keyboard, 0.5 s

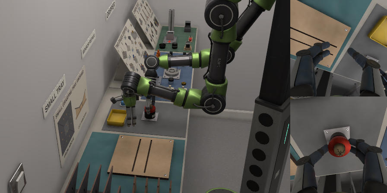R 22 1114 1674, 1 100 6, 19 -6 98, 47, tips 0 -31 144, 12 32 146, -12 33 146. L -69 1050 1481, 1 100 -7, -18 7 98, 44, tips 0 31 145, 12 -30 146, -12 -30 146. Base. Camera 1170, 0 53 85, 100 0 0

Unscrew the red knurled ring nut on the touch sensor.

R> d1 r1 w1 q64 x15 thumb 0 -1 1 index 0 3 1 middle 0 1 0
